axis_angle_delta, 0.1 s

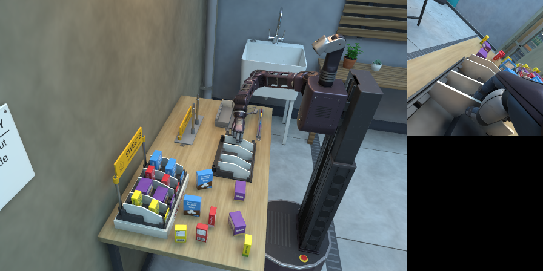R 386 62 76, -2 9 -100, -3 100 9, 0, tips 13 33 104, 18 44 106, 3 44 104, -8 33 50, -17 31 49. Base. Camera 354 1283 965, 14 -80 -58, -98 -20 4

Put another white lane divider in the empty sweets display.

position: 0.0 0.0 -0.9; rotation: -0.77 0.46 -0.44 0.1; thumb: 0.2 2.1 -1.0; index: -0.1 -1.3 -0.6; middle: 0.1 -0.9 -0.6; ring: 0.0 0.0 0.0; little: 0.0 0.0 0.0
base: 0.0 0.0 0.0
